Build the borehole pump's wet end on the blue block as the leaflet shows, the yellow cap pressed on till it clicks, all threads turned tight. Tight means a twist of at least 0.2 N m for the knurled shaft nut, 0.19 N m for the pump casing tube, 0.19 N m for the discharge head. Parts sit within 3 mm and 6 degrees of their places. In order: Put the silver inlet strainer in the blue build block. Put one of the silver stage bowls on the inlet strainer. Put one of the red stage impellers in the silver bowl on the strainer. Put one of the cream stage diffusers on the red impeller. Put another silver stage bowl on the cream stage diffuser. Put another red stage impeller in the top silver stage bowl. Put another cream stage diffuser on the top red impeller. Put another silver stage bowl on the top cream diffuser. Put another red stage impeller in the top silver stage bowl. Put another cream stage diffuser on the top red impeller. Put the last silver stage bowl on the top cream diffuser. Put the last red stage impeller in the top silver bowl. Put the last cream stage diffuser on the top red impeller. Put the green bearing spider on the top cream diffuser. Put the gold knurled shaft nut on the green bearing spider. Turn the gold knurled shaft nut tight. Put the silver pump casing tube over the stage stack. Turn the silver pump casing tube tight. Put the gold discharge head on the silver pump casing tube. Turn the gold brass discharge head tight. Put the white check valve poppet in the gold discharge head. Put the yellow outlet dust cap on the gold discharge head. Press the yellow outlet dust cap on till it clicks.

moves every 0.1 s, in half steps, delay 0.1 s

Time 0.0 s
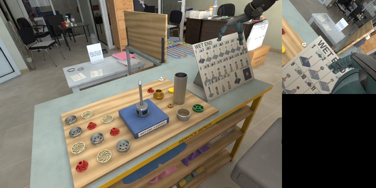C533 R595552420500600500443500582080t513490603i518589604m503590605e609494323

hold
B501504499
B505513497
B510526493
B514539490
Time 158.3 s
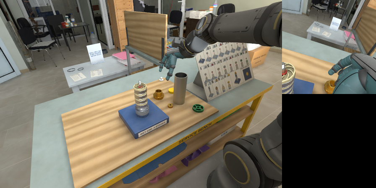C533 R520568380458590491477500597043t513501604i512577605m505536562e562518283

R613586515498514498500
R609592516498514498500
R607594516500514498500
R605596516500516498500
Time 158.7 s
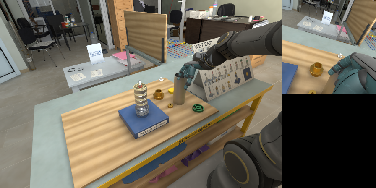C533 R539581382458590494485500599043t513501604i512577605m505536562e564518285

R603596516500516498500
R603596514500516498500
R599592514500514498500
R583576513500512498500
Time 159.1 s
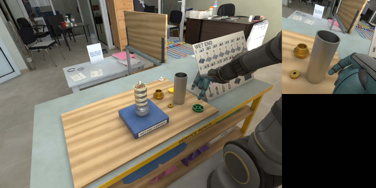C533 R556596385457590497494500600043t513501604i512577605m505536562e563517294

R562558509500510498500
R538534506
R518518503
R506506502
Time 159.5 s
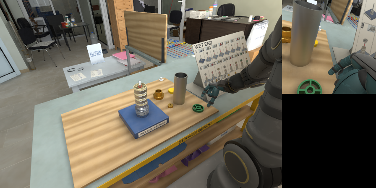C533 R567607386458591499500501600043t513501604i512577605m505536562e562517306

hold
hold
R490512502
R482526505
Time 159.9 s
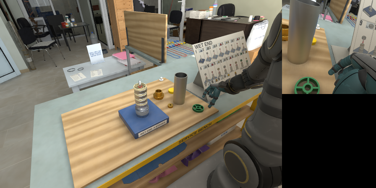C533 R568608386458591500500500600043t513501604i512577605m505536562e561518307

R472542507
R470550509
R470550509
R472544509
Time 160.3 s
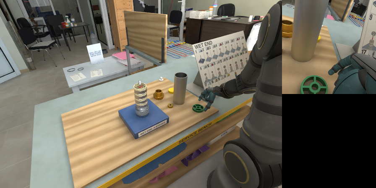C533 R564614387458591500500500600043t513501604i512577605m505536562e560518311

R482528505
R490514502
hold
hold
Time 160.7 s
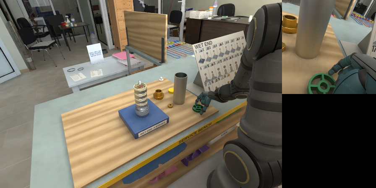C533 R561619388458591500500501600043t513501604i512577605m505536562e559519316

R500500502
hold
Rt500505500i501494500
Rt500511500i501489500
Rt500511500i500489500
Rt500509500i500495500
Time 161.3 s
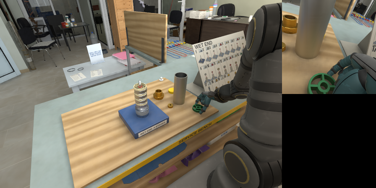C533 R561619388458591500500500600033t513507605i513570605m505536562e558520316

Rt500499500
Rt500503500i500494500m500500499
Rt501507500i501489499m500500497
Ri501491499
Rt500510499i501490499m500500497
Rt500511499m500500497
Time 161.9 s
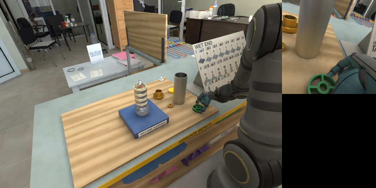C533 R561619388458591500500500600031t513508605i513567605m505536560e558520316

hold
Rm500500497
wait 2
R498476500m500500498
R494450500
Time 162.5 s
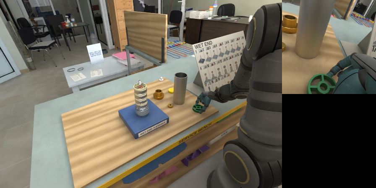C533 R561619388458591500500500600031t513508605i513567605m505537556e558520316

R480416497
R462392494m500501498
R440378490
R425374489
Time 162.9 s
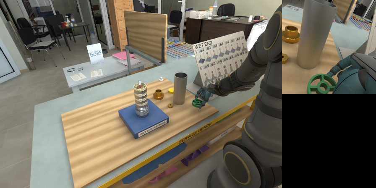C533 R558608388458591499500501600031t513508605i513567605m505537554e561517305

R417376487e506508398
R415378485e495510414
R409384484500502500500e485510431
R403388482
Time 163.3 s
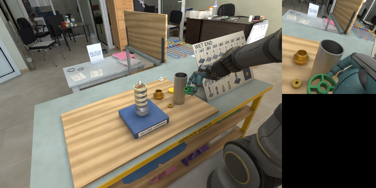C533 R546588386458591500500500600031t513508605i513567605m505538553e563518287

R391400480
R381414479
R371434477
R363452476
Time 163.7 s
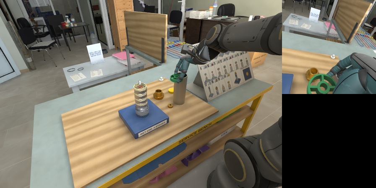C533 R529571383458591500501500600031t513508605i513567605m505538553e560519279

R359472476
R361488476500502502500
R379498479
R407502484
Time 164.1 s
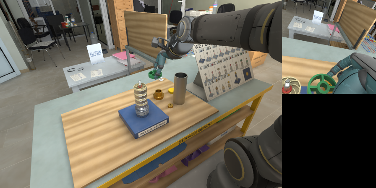C533 R507565379459591500501500600031t513508605i513567605m505538553e557519279

R444502490
hold
hold
hold
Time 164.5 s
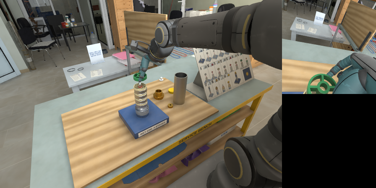C533 R495566376458591501502500600031t513508605i513567605m505538553e554519281

hold
R500502502
R500506502
R500516502
R500524502
